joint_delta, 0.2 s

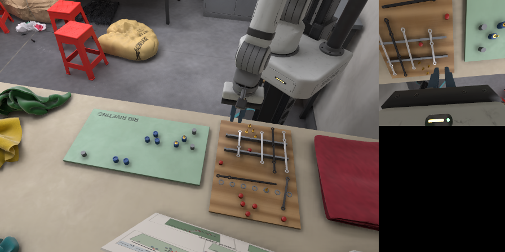R joints -20 27 132 0 21 -18, 422 131 82, 1 0 -100, 62 -78 1, 14. Torso joints 525. Base. Camera 869 408 650, -42 -47 -77, -76 65 2

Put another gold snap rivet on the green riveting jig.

R457489551506463538500 B500500500
